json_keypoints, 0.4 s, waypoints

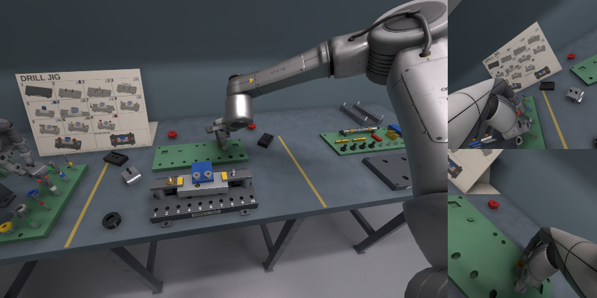R 657 -82 30, 4 1 -100, 98 17 4, 7, tips 17 34 122, 18 66 123, 7 47 77, -11 43 69. L 462 380 192, 0 0 -100, -97 -23 0, 6, tips 16 -34 134, 17 -67 135, 7 -47 80, -11 -43 71. Base. Head -9 41. Camera 138 -12 464, 74 -12 -66, -16 -99 0
{"right": {"points": [652.5, -83.3, 150.0, 643.5, -84.5, 29.6, 669.8, -79.9, 30.6], "thumb": [17.0, 33.9, 121.7], "index": [18.3, 66.3, 123.4], "middle": [7.1, 47.3, 76.7], "ring": [-10.7, 43.3, 68.8]}, "left": {"points": [461.4, 380.4, 312.0, 448.9, 377.3, 192.0, 474.6, 383.4, 192.0], "thumb": [15.8, -34.2, 134.4], "index": [16.5, -67.2, 135.2], "middle": [7.2, -46.6, 79.9], "ring": [-10.8, -43.3, 71.3]}, "base": [0.0, 0.0, 0.000], "head": [-0.157, 0.716]}

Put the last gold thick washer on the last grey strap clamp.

{"right": {"points": [652.4, -83.2, 154.2, 646.7, -83.8, 33.9, 666.4, -80.4, 34.6], "thumb": [17.0, 38.9, 120.7], "index": [18.7, 61.1, 121.5], "middle": [7.1, 47.3, 72.5], "ring": [-10.7, 43.3, 64.8]}, "left": {"points": [461.3, 380.5, 312.0, 448.9, 377.4, 191.9, 474.5, 383.4, 192.0], "thumb": [15.8, -34.2, 133.6], "index": [16.4, -67.0, 135.1], "middle": [7.1, -46.6, 80.1], "ring": [-10.8, -43.3, 71.4]}, "base": [0.2, 0.0, 0.000], "head": [-0.154, 0.715]}
